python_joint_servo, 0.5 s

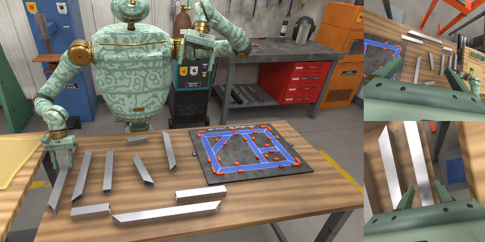R joints 1 45 -8 123 66 -102 64, 403 -345 48, 38 -2 -93, -7 -100 -1, 52. L joints 105 58 -55 125 -123 119 27, 410 210 454, 50 -26 -82, -10 -97 24, 110. Torso joints 387. Base. Camera 1209 -53 739, -81 22 -54, 24 97 3
right.servo_j([0.019, 0.789, -0.146, 2.140, 1.144, -1.778, 1.112])
right.gripper.move(0.052)
left.servo_j([1.832, 1.011, -0.961, 2.182, -2.154, 2.072, 0.474])
left.gripper.move(0.110)
torso.move(0.387)
base.move(0.000, 0.000, 0.000)

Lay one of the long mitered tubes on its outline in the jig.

right.servo_j([0.048, 0.755, -0.176, 2.063, 1.086, -1.721, 1.053])
